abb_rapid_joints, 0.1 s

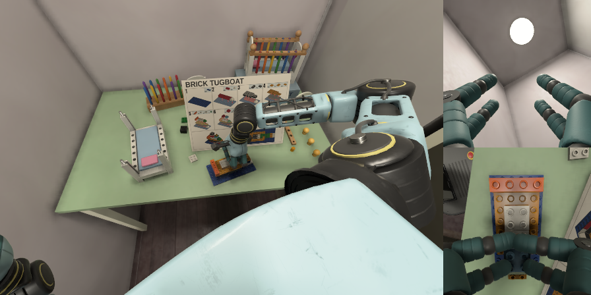R joints 41 74 -70 125 67 -67 64, 347 -248 84, 4 13 -99, 98 -22 1, 0, tips 19 -7 104, 19 3 101, -19 14 108, -19 -14 108. L joints -28 5 7 137 -9 64 98, 293 216 490, 14 -27 95, -2 -96 -27, 46, tips 19 31 131, 19 -32 131, -19 -31 131, -19 31 131. Torso joints 733. Base. Head -34 57. Camera 107 -38 661, 45 -31 -84, -57 -82 0
T_ROB_R: MoveAbsJ [41.0,74.5,-70.4,125.4,66.6,-67.5,63.9], vmax, fine, tool0;
T_ROB_R: g_MoveTo 0.0;
T_ROB_R: Set_thumb [18.6,-6.9,104.2];
T_ROB_R: Set_index [18.6,3.4,100.6];
T_ROB_R: Set_middle [-18.6,14.0,107.7];
T_ROB_R: Set_ring [-18.6,-14.1,107.6];
T_ROB_L: MoveAbsJ [-28.2,5.0,7.2,136.6,-9.5,64.5,98.4], vmax, fine, tool0;
T_ROB_L: g_MoveTo 46.2;
T_ROB_L: Set_thumb [18.6,30.9,131.2];
T_ROB_L: Set_index [18.6,-31.5,130.5];
T_ROB_L: Set_middle [-18.6,-31.5,130.5];
T_ROB_L: Set_ring [-18.6,30.9,131.5];
Set_torso [732.7];
Set_base [0.0,0.0,0.0];
Set_head [-34.5,57.3];

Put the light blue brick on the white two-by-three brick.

T_ROB_R: MoveAbsJ [40.9,74.9,-70.2,125.5,67.4,-67.1,63.4], vmax, fine, tool0;
T_ROB_R: Set_thumb [18.6,-7.4,103.7];
T_ROB_R: Set_index [18.6,4.4,102.2];
T_ROB_R: Set_middle [-18.6,1.0,99.2];
T_ROB_R: Set_ring [-18.6,-1.1,99.1];
T_ROB_L: MoveAbsJ [-28.1,5.0,7.1,136.7,-9.5,64.2,98.4], vmax, fine, tool0;
T_ROB_L: g_MoveTo 46.5;
T_ROB_L: Set_thumb [18.6,31.7,130.5];
T_ROB_L: Set_index [18.6,-31.8,130.6];
T_ROB_L: Set_middle [-18.6,-31.8,130.6];
T_ROB_L: Set_ring [-18.6,30.8,131.5];
Set_base [-0.1,0.0,0.0];
